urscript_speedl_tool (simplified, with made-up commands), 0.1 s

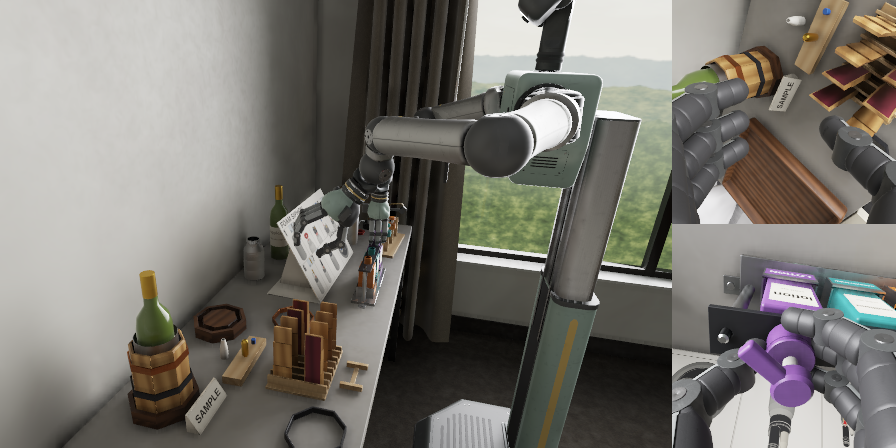R 166 601 1432, 0 100 0, -2 0 -100, 26, tips 0 -19 144, 23 8 143, 0 25 147, -23 16 146. L -47 401 916, -61 79 -3, 78 61 11, 48, tips 0 34 145, 23 -32 147, 0 -32 147, -23 -32 147. Base. Camera 1533, 1 36 93, 100 -3 0

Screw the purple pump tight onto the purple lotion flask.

right: speedl(in_tool([0.006, 0.008, 0.002, 0.01, -0.01, 1.92]), a=5)
right: rq_move(232)
right: set_thumb([0.000, 0.000, 0.000])
right: set_index([0.000, 0.000, 0.000])
right: set_middle([0.000, 0.000, 0.000])
right: set_ring([0.000, 0.000, 0.000])
left: speedl(in_tool([0.000, 0.000, 0.000, 0.00, 0.00, 0.00]), a=5)
left: rq_move(159)
left: set_thumb([0.000, 0.000, 0.000])
left: set_index([0.000, 0.000, 0.000])
left: set_middle([0.000, 0.000, 0.000])
left: set_ring([0.000, 0.000, 0.000])
set_base([0.000, 0.000, 0.00])
